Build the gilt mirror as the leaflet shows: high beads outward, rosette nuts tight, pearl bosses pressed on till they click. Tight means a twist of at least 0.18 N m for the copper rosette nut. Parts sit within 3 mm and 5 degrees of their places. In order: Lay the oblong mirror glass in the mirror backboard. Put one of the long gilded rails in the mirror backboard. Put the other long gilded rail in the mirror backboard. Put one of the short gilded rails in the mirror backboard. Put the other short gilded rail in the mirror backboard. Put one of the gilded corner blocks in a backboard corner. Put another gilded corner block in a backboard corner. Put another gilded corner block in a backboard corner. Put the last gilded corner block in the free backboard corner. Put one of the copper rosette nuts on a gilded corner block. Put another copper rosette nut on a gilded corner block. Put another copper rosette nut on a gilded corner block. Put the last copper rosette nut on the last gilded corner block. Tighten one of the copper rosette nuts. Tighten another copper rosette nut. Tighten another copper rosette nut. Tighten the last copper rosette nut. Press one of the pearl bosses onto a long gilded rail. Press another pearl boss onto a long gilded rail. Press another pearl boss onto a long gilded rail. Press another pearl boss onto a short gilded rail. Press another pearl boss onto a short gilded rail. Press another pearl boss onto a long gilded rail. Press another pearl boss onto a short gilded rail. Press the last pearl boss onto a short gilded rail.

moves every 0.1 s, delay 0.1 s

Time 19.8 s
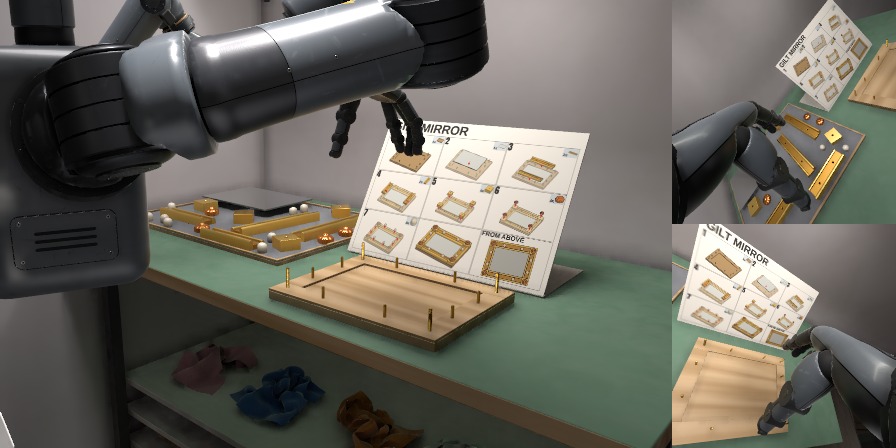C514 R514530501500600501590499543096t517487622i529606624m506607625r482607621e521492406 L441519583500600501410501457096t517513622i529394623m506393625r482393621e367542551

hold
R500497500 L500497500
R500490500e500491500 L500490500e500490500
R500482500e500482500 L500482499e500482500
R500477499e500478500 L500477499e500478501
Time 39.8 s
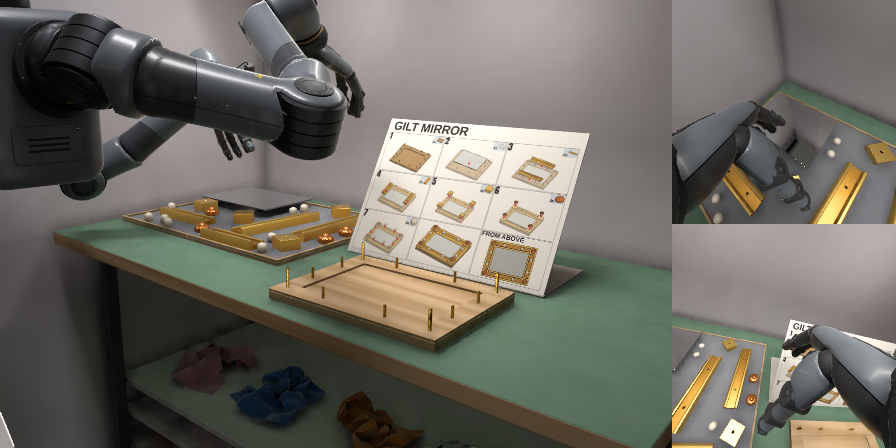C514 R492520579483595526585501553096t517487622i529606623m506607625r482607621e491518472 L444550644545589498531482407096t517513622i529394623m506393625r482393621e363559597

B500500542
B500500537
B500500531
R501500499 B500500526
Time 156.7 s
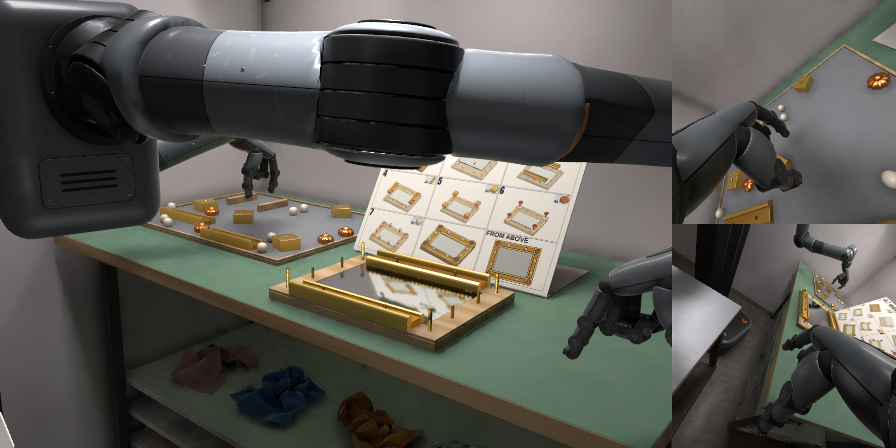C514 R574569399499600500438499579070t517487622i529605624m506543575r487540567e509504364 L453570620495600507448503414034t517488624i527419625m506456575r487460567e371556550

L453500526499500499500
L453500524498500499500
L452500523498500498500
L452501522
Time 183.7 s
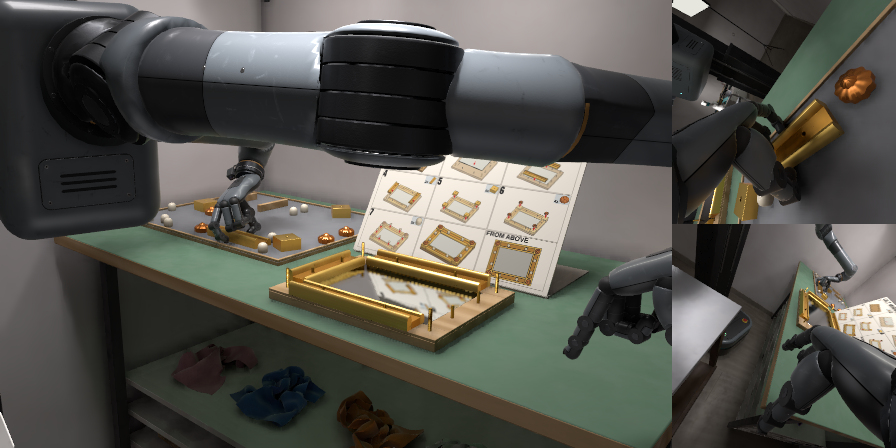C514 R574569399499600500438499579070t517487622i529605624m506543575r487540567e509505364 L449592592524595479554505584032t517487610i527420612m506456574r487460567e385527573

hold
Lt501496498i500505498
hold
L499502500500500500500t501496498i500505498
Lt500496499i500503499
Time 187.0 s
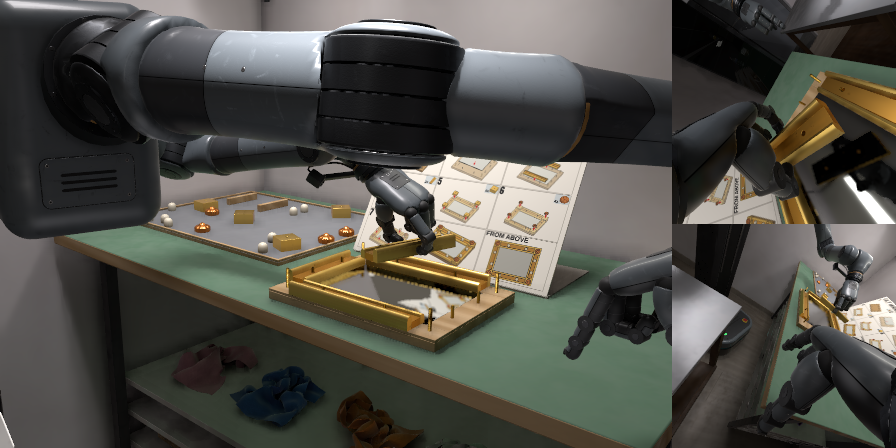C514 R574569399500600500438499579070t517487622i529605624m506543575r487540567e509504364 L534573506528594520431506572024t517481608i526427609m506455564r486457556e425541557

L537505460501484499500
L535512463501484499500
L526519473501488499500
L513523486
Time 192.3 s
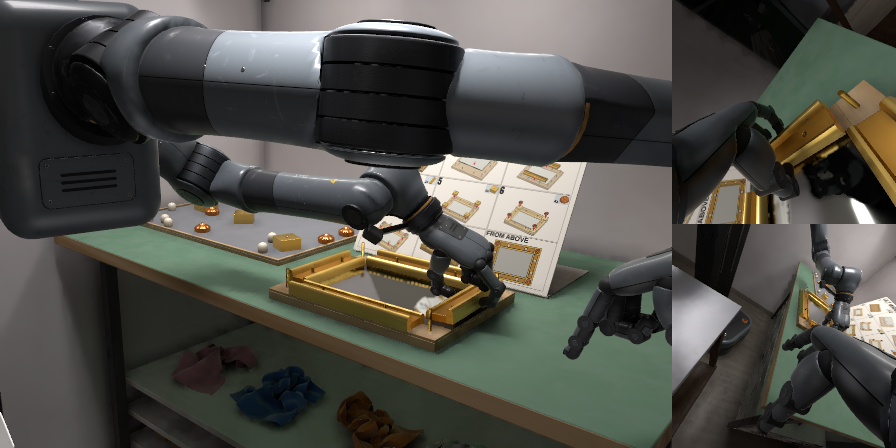C514 R574569399499600500438499579070t517487622i529605624m506543575r487540567e509504364 L551588488522594524414507551025t517482608i526426609m506455564r486457557e442548532

L500504500
L500504500
L500503500
L500500500t501495499i499505498
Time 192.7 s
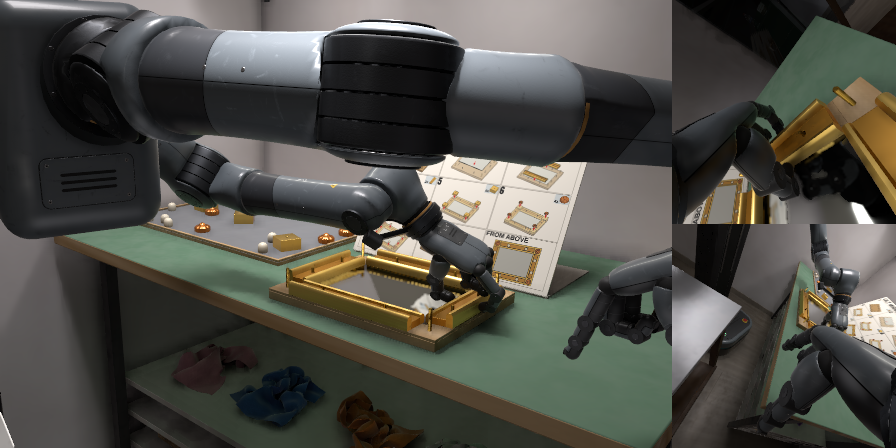C514 R574569399499600500438499579070t517487622i529605624m506543575r487540567e509504364 L551590488522594524414507551025t517482608i526426609m506455564r486457557e442549532

L500499500t501494499i499506498m500500499
Lr500500499
hold
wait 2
L500500500t501496499i499504499
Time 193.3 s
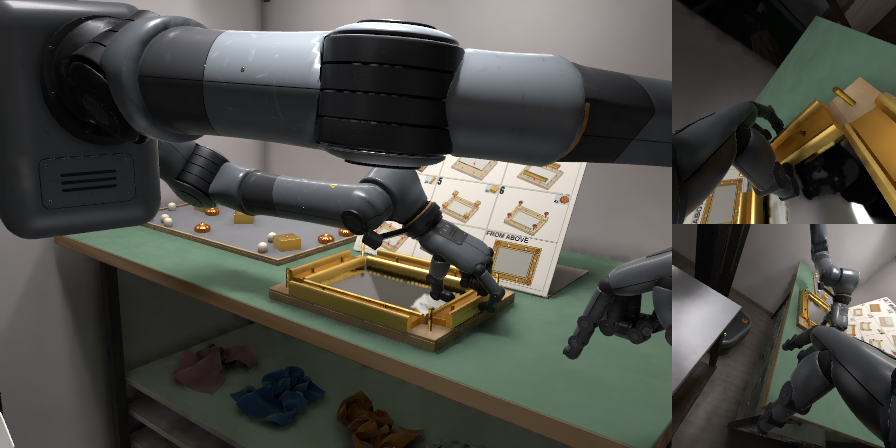C514 R574569399499600500438499579070t517487622i529605624m506543575r487540567e509504364 L551590488522594524414507551024t517482608i526426609m506455563r486457556e442549532

L500502500501500500500
L500503500
L500504500t501495499
L500505501t501494499i499506498
L500500500t502492499i500508498
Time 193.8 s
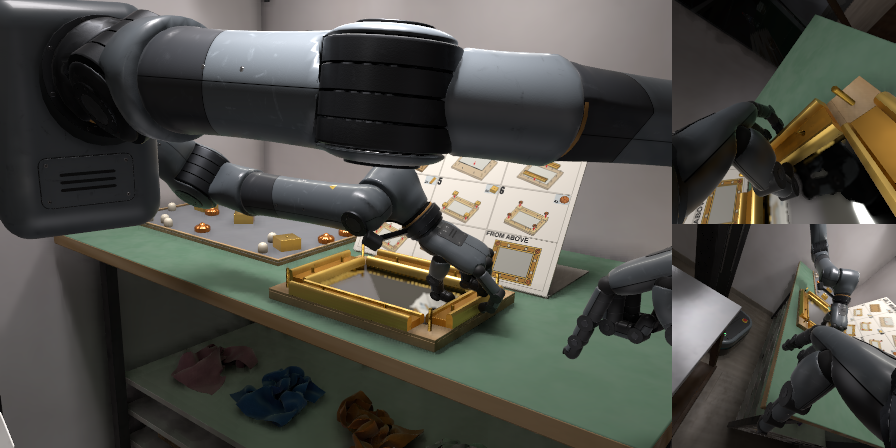C514 R574569399500600500438499579070t517487622i529605624m506543575r487540567e509504364 L551590488523594525414507551024t517481607i526426609m506455563r486457556e442549532

hold
hold
hold
hold
hold
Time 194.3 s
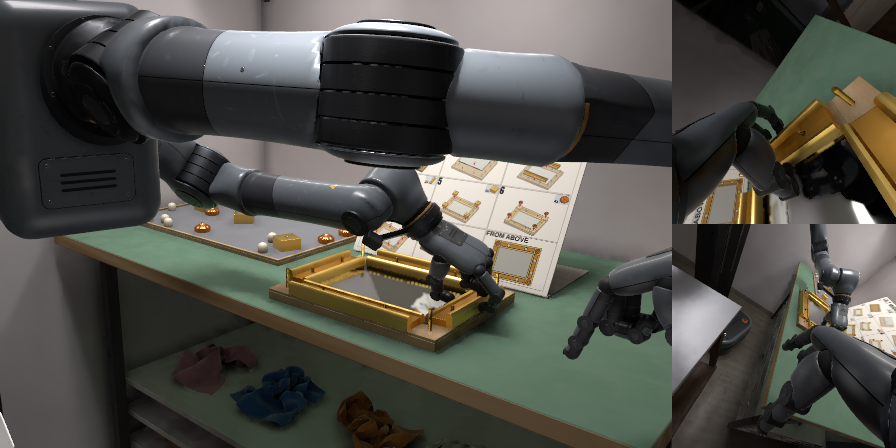C514 R574569399499600500438499579070t517487622i529605624m506543575r487540567e509504364 L551590488522594525414507551024t517481608i526427609m506455563r486457556e442549532

L500500501t501493498i499506498
L500499501t501498500i500502500
Lt500501500i500499500
L500497500t500502500i500499500
L500486500t500502500i500498500
L500474500t500503500i500498500
L500468500t500505503i500495503m500501502r500501502
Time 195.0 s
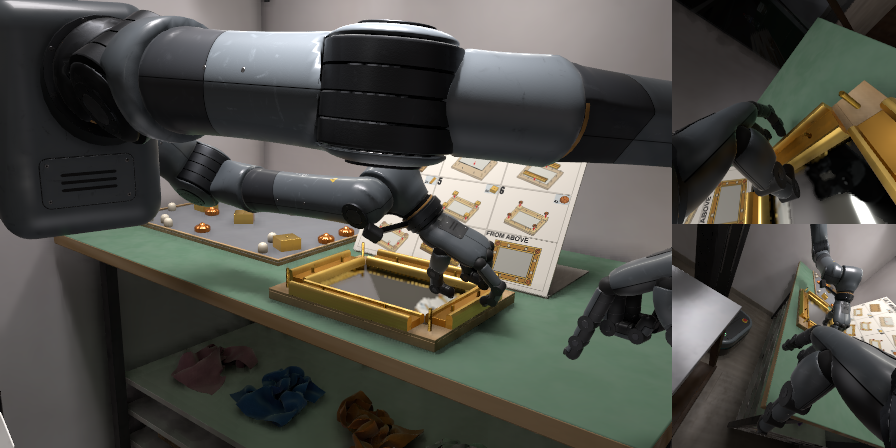C514 R574569399499600500438499579070t517487622i529605624m506543575r487540567e509504364 L552586488522594525414507551028t517484608i527424609m506455563r486457556e443548532

L499468500t500504502i500496502m500500506r500501505
L500479501t500502502m500500506r500501505
L500493500m500500506r500501505
L500499500m500500505r500501505
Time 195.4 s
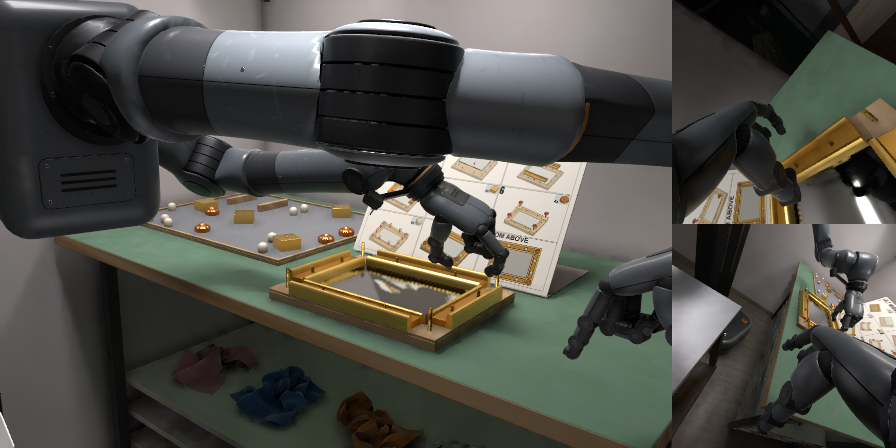C514 R574569399499600500438499579070t517487622i529605624m506543575r487540567e509504364 L551575488522594525414507551034t517488610i527420611m506456569r487459561e445545534

Lm500501504r500501504
hold
Lt500501503i500497505r500500501
Lt500508509i501489511m500500501r500500501
Lt500518512i501481512
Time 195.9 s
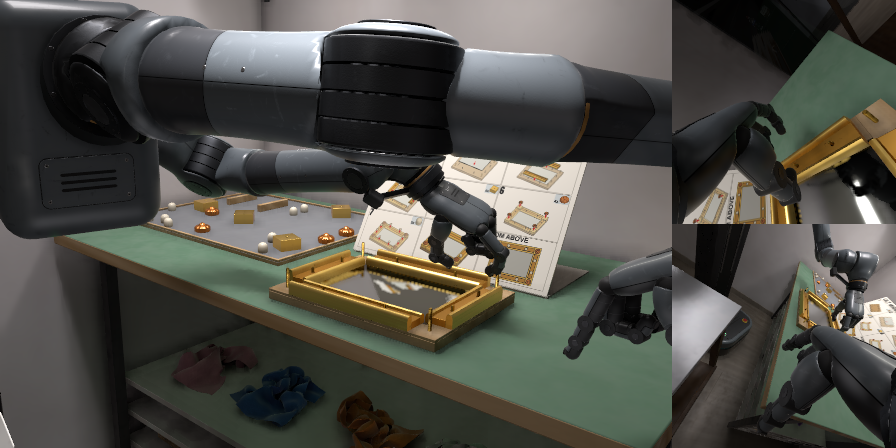C514 R574569399499600500438499579070t517487622i529605624m506543575r487540567e509504364 L551575488522594525414507551034t517488611i527419613m506457574r487460566e445545534

Lt500520508i501483507
Lt501516502
Li501495499
hold
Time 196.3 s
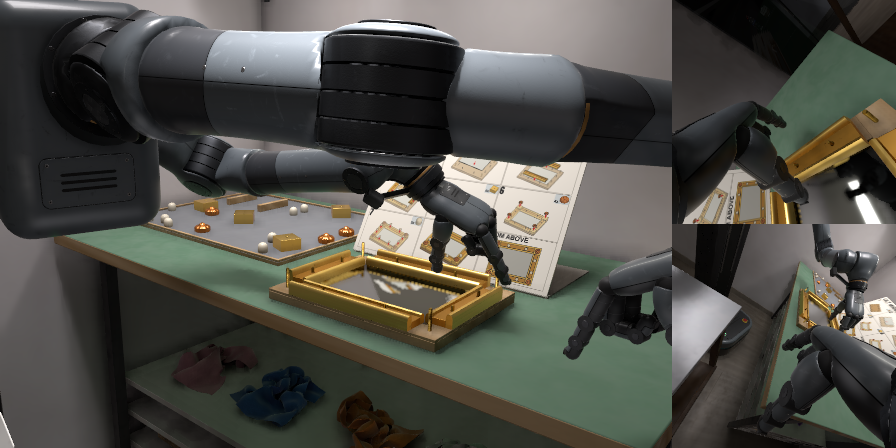C514 R574569399499600500438499579070t517487622i529605624m506543575r487540567e509504364 L551575488522594525414507551066t517509623i529397625m506456575r487460566e445545534

hold
Lt500501500
L498497504t499489501i499505501
L494492512500501501500i499511501
L489490524499502502500t500487502i499511501
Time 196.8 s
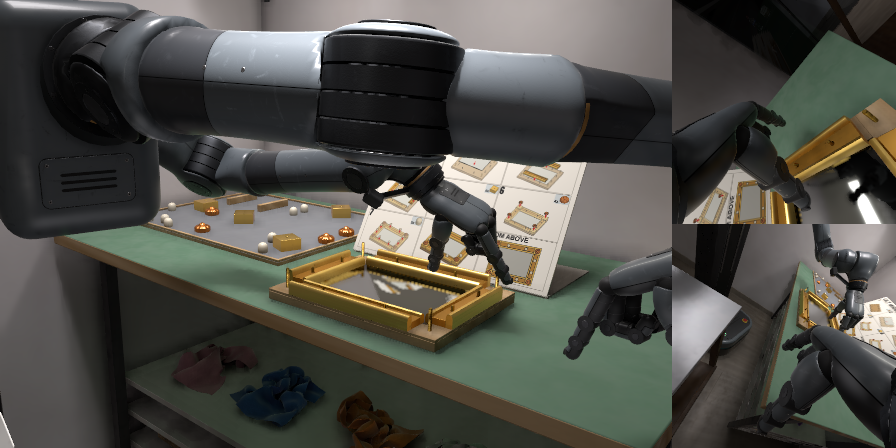C514 R574569399499600500438499579070t517487622i529605624m506543575r487540567e509504364 L551574489522594525414507551068t517511622i529396624m506456575r487460566e444545535

L483493536497504502500t500492501i499512500
L478496544497504502500i499511500
L476498546497505503500t500496498i499510500
L474499545497505503500t500492499i500504500
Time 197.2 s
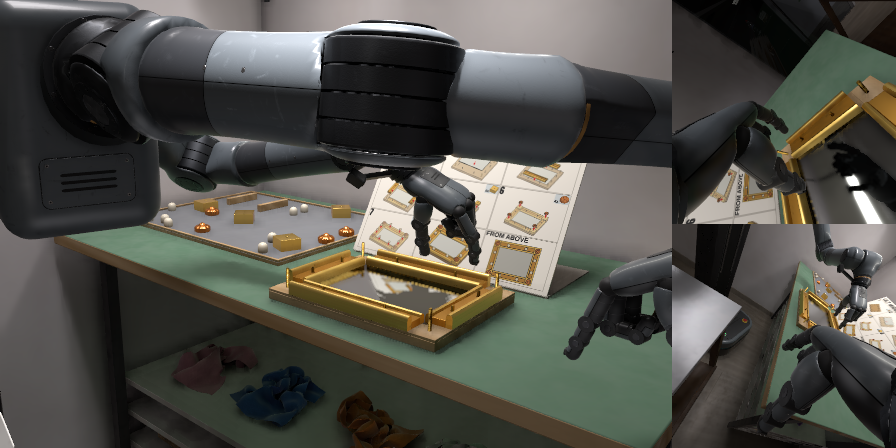C514 R574569399499600500438499579070t517487622i529605624m506543575r487540567e509505364 L544571503521595521416506555046t517497624i527413625m506456575r487460566e436544545

L473500545497505503500t500498500i500503500
L472500545497505504500t500490500i499513499m500500498r500500498e469491527
L470500544497505504500t500497500i500501500m500499500r500500501e469489525
L469500543497505504500t500493500i500504500m500500499r500500499
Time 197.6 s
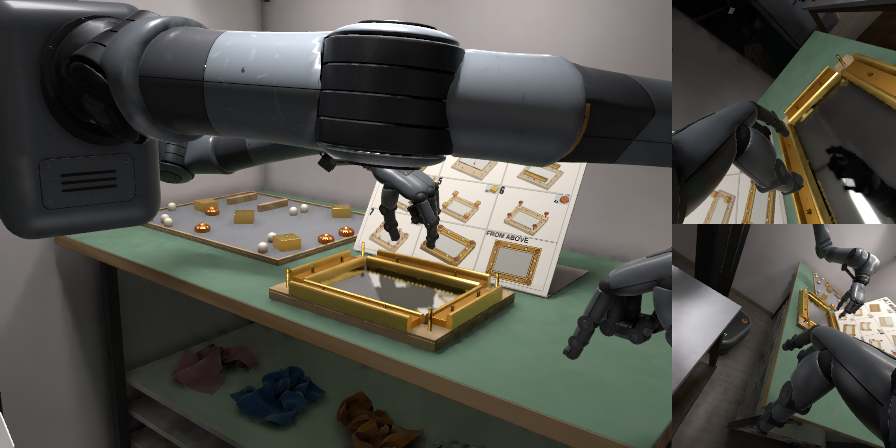C514 R574569399499600501438499579070t517487622i529605624m506543575r487540567e509505364 L532571523518597516421505561036t517491624i526421625m506456574r487460566e422542558

L468500542498505504500t500502500i501494500m500500501r500500501
L467500541498505504500
L466500540497505504500
L465500539497505504500i500498500
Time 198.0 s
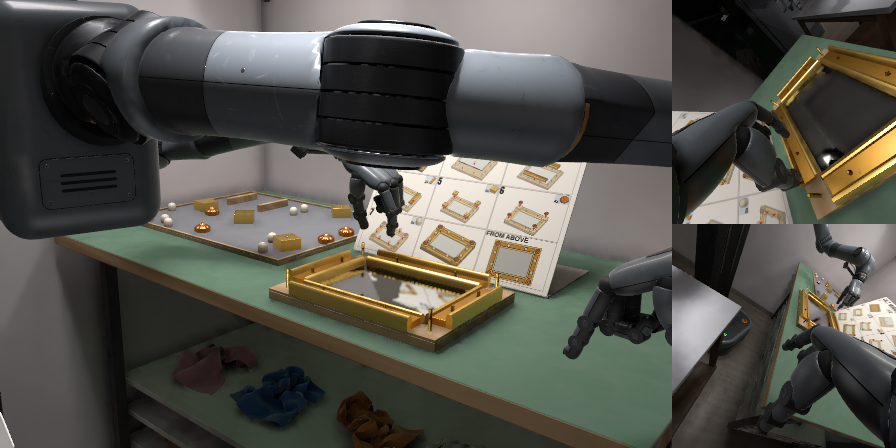C514 R574569399499600500438499579070t517487622i529605624m506543575r487540567e509505364 L516571544514599511426503567035t517489624i527419625m506456575r487460567e405537567

L464500539497505504500
L463500538497505504500
L462501536498505505500
L461501535498505505500
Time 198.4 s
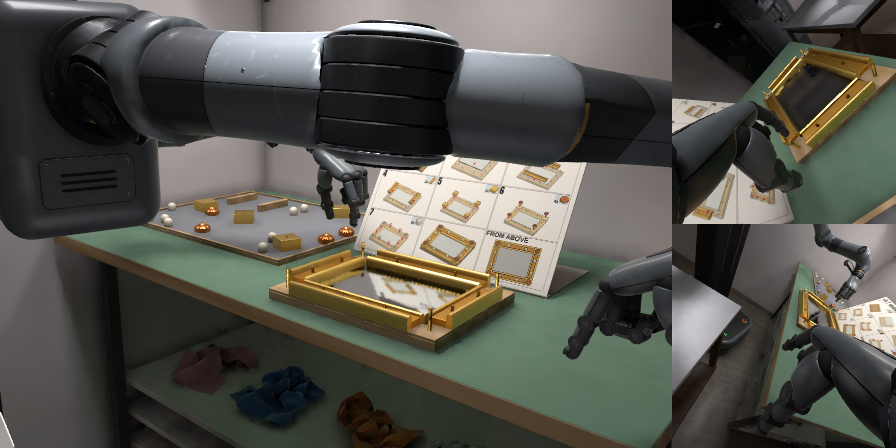C514 R574569399499600500438499579070t517487622i529605624m506543575r487540567e509505364 L502571558510599506430502572036t517490624i527418625m506456575r487460567e395534570

L460501534497506504500
L461506532497506504500
L463515529498505505500
L471522522498504504500
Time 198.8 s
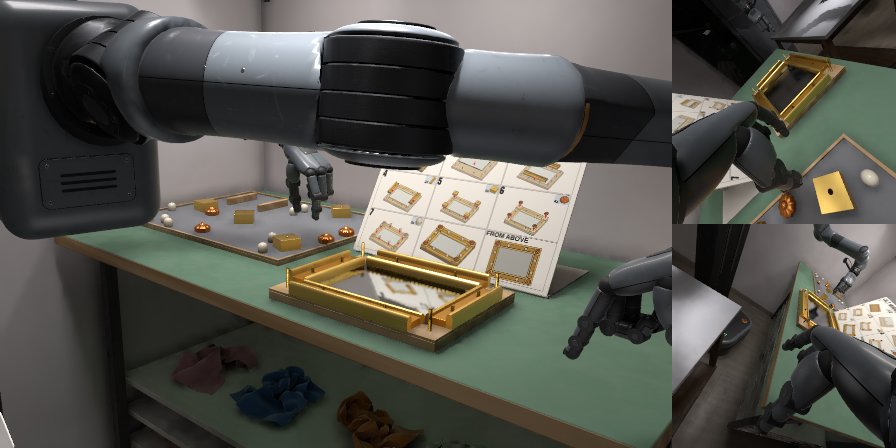C514 R574569399499600500438499579070t517487622i529605624m506543575r487540567e509505364 L484572573504600502436501577036t517490624i527418625m506456575r487460567e384529571

L483524512
L493520505
L498510501
hold
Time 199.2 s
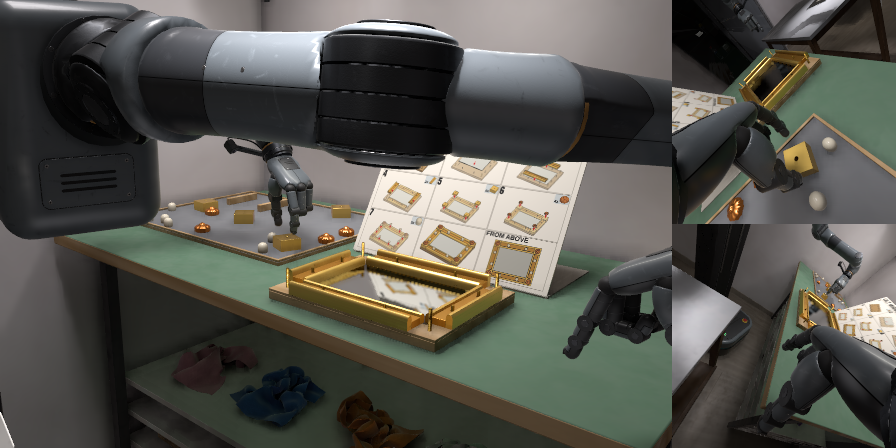C514 R574569399499600500438499579070t517487622i529605624m506543575r487540567e509505364 L476581579501600500439500579036t517490624i527418625m506456575r487460567e381531570

hold
hold
L501503501500500501500
L503507501501501501500
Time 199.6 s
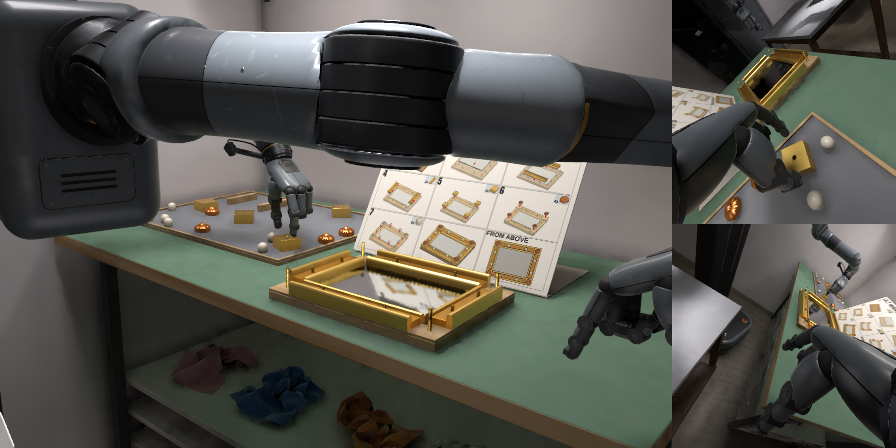C514 R574569399499600500438499579070t517487622i529605624m506543575r487540567e509505364 L476582579500600501439500579036t517490624i527418625m506456575r487460567e381531570

L502509501e504501500
L501509500500500500500e501500500
L500507500
L500505500
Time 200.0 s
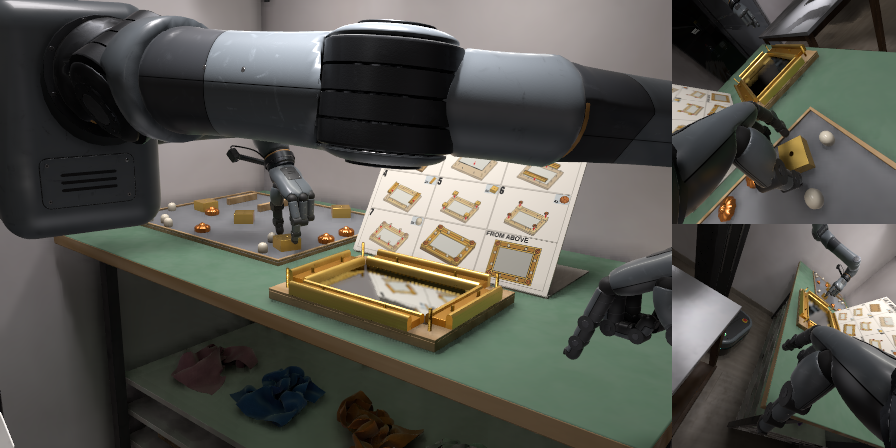C514 R574569399499600500438499579070t517487622i529605624m506543575r487540567e509504364 L476586580499600501440499580036t517490624i527418625m506456575r487460567e382532570

L500504500
L500504500
hold
hold
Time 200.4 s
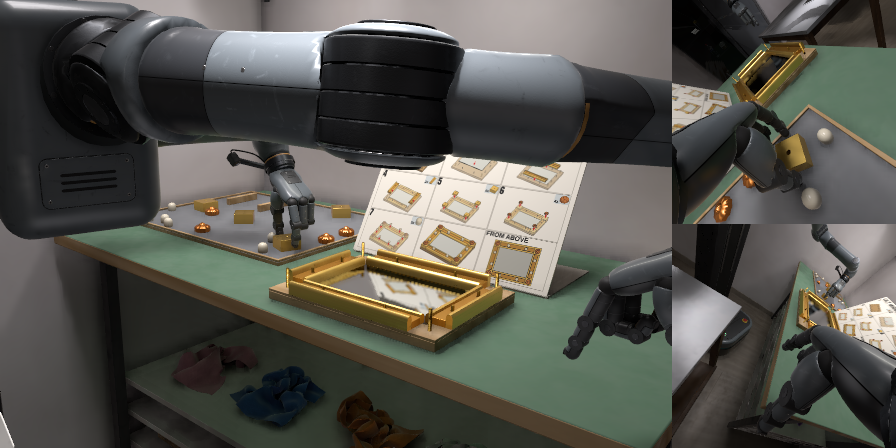C514 R574569399499600500438499579070t517487622i529605624m506543575r487540567e509505364 L476588580500600501440499580036t517490624i527418625m506456575r487460567e382532570

hold
Lt500495500i499506500
Lt500489500i499511500
Lt500493500i499508500
Lt500493499i499507499m500500499r500500499
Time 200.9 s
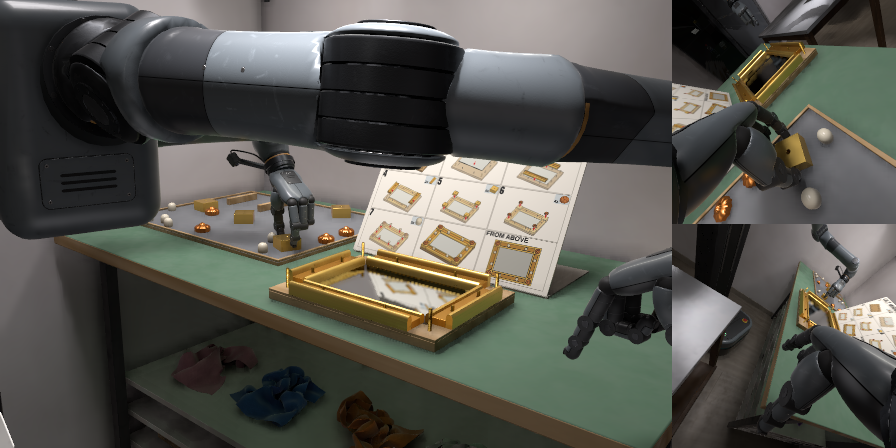C514 R574569399499600500438499579070t517487622i529605624m506543575r487540567e509505364 L476588580500600501440499580026t517483624i526425625m506456575r487460567e382532570

Lt502483497i499516496m500500497r500500497
Lt503472493i498526492
Lt503472492i498527491m500500497r500500497
Lt504470492i498529491m500500497r500500497
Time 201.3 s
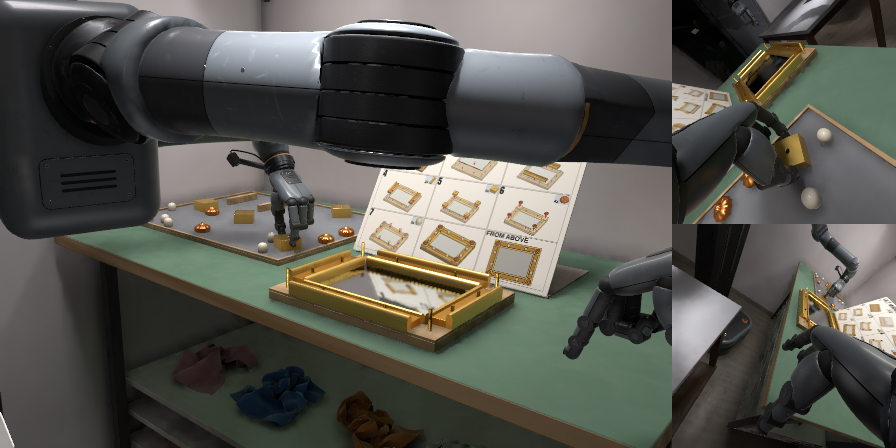C514 R574569399499600500438499579070t517487622i529605624m506543575r487540567e509505364 L476588580500600501440499580023t515481623i526427625m506456572r487460564e382532570

Lt505472493m500500497r500500497
Lt506474494i498527492m500500497r500500497
L500494500t507476494i498524493m500500497r500500497
L500483500t506478495i498521494m500500497
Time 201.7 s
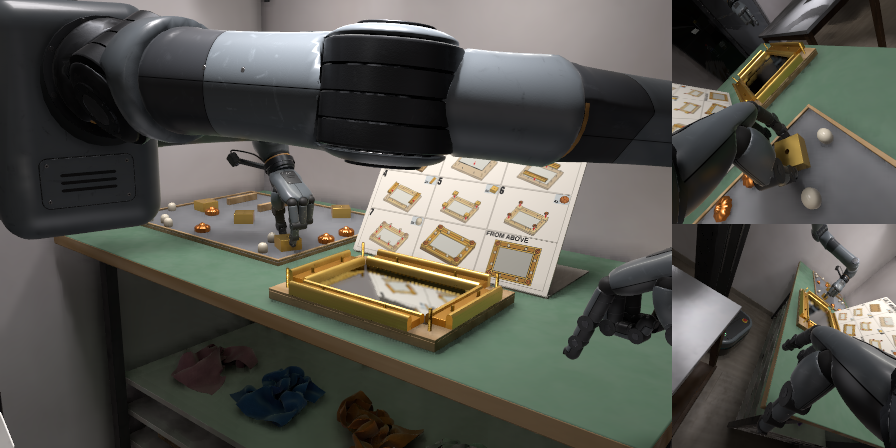C514 R574569399499600500438499579070t517487622i529605624m506543575r487540567e509505364 L476587580500600501440499580023t514481623i526427625m506456568r487460560e382532570

L502471499500499500500t506480496i499519495m500500497r500499498
L506462496500498500500t505482496i499518495m500500497
L515463490500496500500t504482497i498517496m500499498r500499499
L528473482500492500500t504483497r500499499
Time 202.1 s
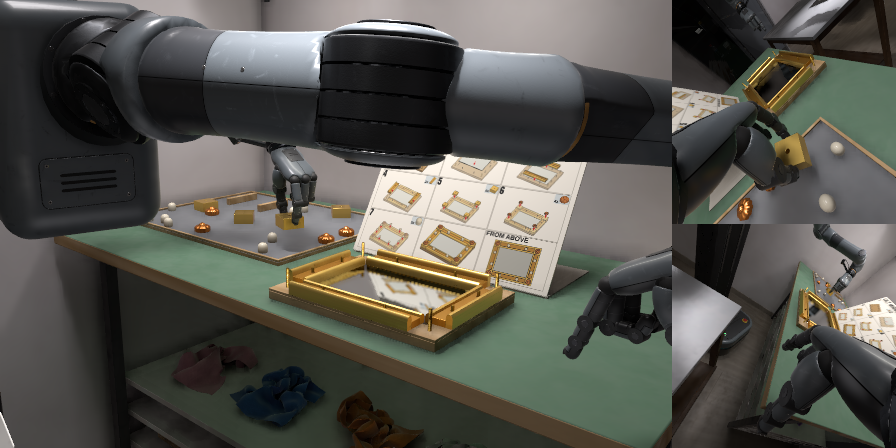C514 R574569399499600500438499579070t517487622i529605624m506543575r487540567e509505364 L479574578500600501437499578024t516481623i526427625m506456564r487459558e382529572

L537485476500489500500t503481496i498519495r500499499
L540494473500488500500
L540498471500488500500
L539500470500488500500t504479496i498520495
